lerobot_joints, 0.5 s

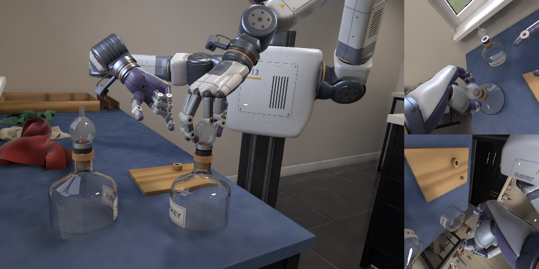R joints 70 87 -62 125 131 -57 -136, 434 -224 980, 72 49 -49, -68 65 -33, 44, tips 15 6 124, 15 87 126, 6 43 74, -10 40 66, -21 39 60. L joints 145 -2 -136 100 119 -25 50, 517 -88 990, -1 1 -100, -85 53 1, 51, tips 15 -13 124, 24 -80 125, 6 -80 125, -10 -41 66, -22 -39 59. Torso joints 586. Base. Camera 1057 40 1126, -94 -23 -25, -26 96 7
{"right_j1.pos": 70.1, "right_j2.pos": 86.5, "right_j3.pos": -62.0, "right_j4.pos": 125.5, "right_j5.pos": 131.1, "right_j6.pos": -57.3, "right_j7.pos": -136.3, "right_grip.pos": 46, "right_thumb_x.pos": 14.7, "right_thumb_y.pos": 6.0, "right_thumb_z.pos": 124.3, "right_index_x.pos": 15.2, "right_index_y.pos": 87.1, "right_index_z.pos": 125.8, "right_middle_x.pos": 6.4, "right_middle_y.pos": 43.3, "right_middle_z.pos": 74.1, "right_ring_x.pos": -9.8, "right_ring_y.pos": 40.2, "right_ring_z.pos": 65.7, "right_little_x.pos": -21.2, "right_little_y.pos": 38.9, "right_little_z.pos": 59.6, "left_j1.pos": 145.0, "left_j2.pos": -2.3, "left_j3.pos": -136.4, "left_j4.pos": 100.2, "left_j5.pos": 119.2, "left_j6.pos": -24.6, "left_j7.pos": 50.1, "left_grip.pos": 53, "left_thumb_x.pos": 15.1, "left_thumb_y.pos": -13.5, "left_thumb_z.pos": 124.2, "left_index_x.pos": 24.1, "left_index_y.pos": -80.0, "left_index_z.pos": 125.1, "left_middle_x.pos": 6.3, "left_middle_y.pos": -79.6, "left_middle_z.pos": 124.7, "left_ring_x.pos": -9.7, "left_ring_y.pos": -40.6, "left_ring_z.pos": 65.9, "left_little_x.pos": -21.6, "left_little_y.pos": -39.4, "left_little_z.pos": 59.2, "t1.pos": 585.6, "forward.pos": 0.0, "left.pos": 0.0, "turn_left.pos": 0.0}

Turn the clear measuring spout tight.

{"right_j1.pos": 70.0, "right_j2.pos": 86.6, "right_j3.pos": -62.1, "right_j4.pos": 125.5, "right_j5.pos": 131.1, "right_j6.pos": -57.2, "right_j7.pos": -136.3, "right_grip.pos": 46, "right_thumb_x.pos": 14.7, "right_thumb_y.pos": 5.5, "right_thumb_z.pos": 124.3, "right_index_x.pos": 15.1, "right_index_y.pos": 87.5, "right_index_z.pos": 125.8, "right_middle_x.pos": 6.4, "right_middle_y.pos": 43.8, "right_middle_z.pos": 73.5, "right_ring_x.pos": -9.8, "right_ring_y.pos": 40.2, "right_ring_z.pos": 65.7, "right_little_x.pos": -20.7, "right_little_y.pos": 39.4, "right_little_z.pos": 59.7, "left_j1.pos": 144.7, "left_j2.pos": -13.6, "left_j3.pos": -131.1, "left_j4.pos": 91.8, "left_j5.pos": 113.8, "left_j6.pos": -57.5, "left_j7.pos": 102.9, "left_grip.pos": 54, "left_thumb_x.pos": 15.6, "left_thumb_y.pos": -12.7, "left_thumb_z.pos": 124.2, "left_index_x.pos": 24.1, "left_index_y.pos": -80.4, "left_index_z.pos": 125.1, "left_middle_x.pos": 6.3, "left_middle_y.pos": -79.7, "left_middle_z.pos": 124.7, "left_ring_x.pos": -9.7, "left_ring_y.pos": -40.6, "left_ring_z.pos": 66.0, "left_little_x.pos": -21.4, "left_little_y.pos": -39.3, "left_little_z.pos": 58.9, "t1.pos": 585.9, "forward.pos": -0.1, "left.pos": -0.1, "turn_left.pos": 0.0}
